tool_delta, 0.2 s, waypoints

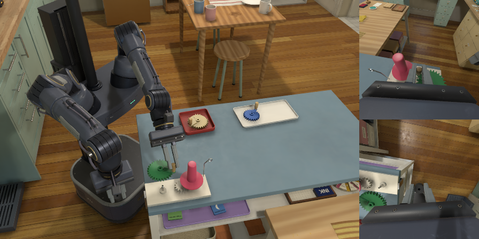R -195 814 545, 1 100 -1, -90 0 -43, 25. L -26 802 655, 23 61 -76, -96 0 -29, 13. Base. Camera 1786, -1 68 74, 100 1 0

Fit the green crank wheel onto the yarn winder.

R500500500500500500475 L507507532498501501487 B500500500
